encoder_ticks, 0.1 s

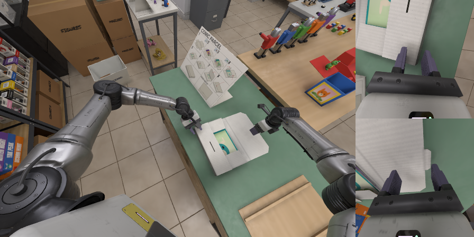R joints 82 25 -112 55 -79 66 -25, 655 -243 887, -3 2 -100, 80 -60 -3, 70. L joints 64 38 -92 96 -79 46 -84, 472 65 886, -12 -64 -76, -80 51 -31, 36. Torso joints 398. Base. Camera 213 32 1525, 37 22 -90, 52 -86 0
2978,2332,774,2674,1146,2796,1768,70,2775,2475,996,3146,1144,2569,1094,36,398,0,0,2048

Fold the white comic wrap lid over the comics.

2946,2294,785,2584,1157,2796,1702,70,2774,2473,995,3143,1144,2569,1095,36,398,0,0,2048
